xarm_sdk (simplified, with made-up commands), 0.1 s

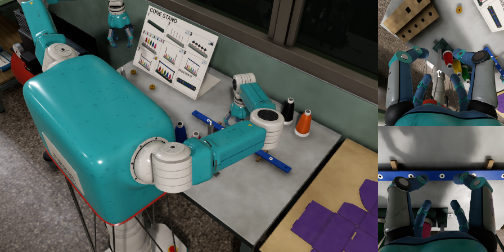R 518 -86 92, -1 -1 -100, -63 -78 1, 57, tips 0 -36 123, 36 0 123, 0 35 123, -36 0 123. L 339 391 328, 1 0 -100, 99 11 1, 57, tips 0 36 123, 36 0 123, 0 -35 123, -35 0 123. Base. Camera -268 -692 1116, 45 52 -72, 75 -66 -1
right.set_servo_cartesian([517.7, -85.8, 92.3, 179.6, 0.1, -38.8])
right.set_gripper_position(387)
right.move_thumb(0.0, -35.6, 123.3)
right.move_index(35.7, 0.0, 123.2)
right.move_middle(0.0, 35.2, 122.6)
right.move_ring(-35.5, 0.0, 122.9)
left.set_servo_cartesian([338.7, 390.6, 328.2, 179.5, 0.2, 96.2])
left.set_gripper_position(387)
left.move_thumb(0.0, 35.5, 122.9)
left.move_index(35.7, 0.0, 122.8)
left.move_middle(0.0, -35.2, 122.6)
left.move_ring(-35.4, 0.0, 122.8)
base.move(0.0, 0.0, 0.0)

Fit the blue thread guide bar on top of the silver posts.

right.set_servo_cartesian([519.9, -87.1, 69.4, 179.5, 0.1, -38.3])
right.set_gripper_position(336)
right.move_thumb(0.0, -30.6, 123.3)
right.move_index(31.2, 0.0, 123.2)
right.move_middle(0.0, 31.7, 123.6)
right.move_ring(-31.5, 0.0, 122.9)
left.set_servo_cartesian([338.0, 390.6, 328.9, 179.5, 0.2, 96.2])
left.set_gripper_position(389)
left.move_thumb(0.0, 35.3, 122.7)
left.move_index(35.7, 0.0, 122.6)
left.move_middle(0.0, -35.8, 122.4)
left.move_ring(-36.0, 0.0, 122.8)
